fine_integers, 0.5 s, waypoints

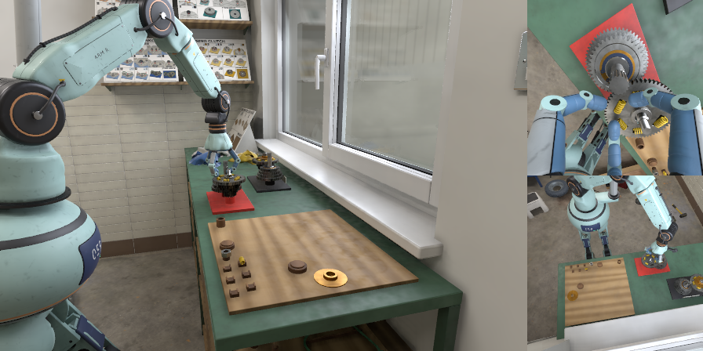R 402 396 106, 0 1 -100, 51 -86 0, 37, tips 0 -21 132, 26 13 132, -27 14 132. Base. Camera 257 -753 403, 25 93 -26, 97 -26 -2
40167,39586,10576,-30264,-8260,-66,3743,0,-2102,13157,2582,1344,13217,-2675,1361,13224,0,0,0

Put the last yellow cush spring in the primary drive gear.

40073,38418,14600,-30245,-8326,-71,3619,0,-2499,13207,2295,1263,13218,-2292,1294,13217,-5,18,0
